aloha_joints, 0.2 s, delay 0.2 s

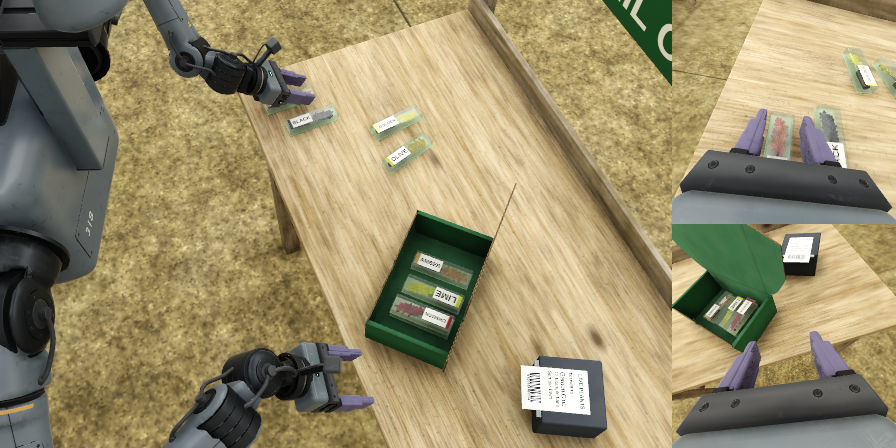R joints 8 60 -37 131 -22 -52 -104, 465 -216 161, 72 17 -67, 24 -97 0, 70. L joints -20 79 -50 113 42 -39 -104, 351 491 30, 73 30 -61, 37 -93 0, 47. Torso joints 473. Base. Camera 454 -551 1289, -2 48 -88, 100 0 -2
[-0.341, 1.371, -0.875, 1.967, 0.726, -0.680, -1.811, 0.50, 0.143, 1.049, -0.640, 2.279, -0.386, -0.910, -1.807, 0.74, 0.473, 0.000, 0.000, 0.000]

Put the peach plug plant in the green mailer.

[-0.333, 1.354, -0.874, 1.946, 0.712, -0.668, -1.811, 0.44, 0.143, 1.050, -0.640, 2.279, -0.386, -0.909, -1.807, 0.74, 0.473, 0.000, 0.000, 0.000]
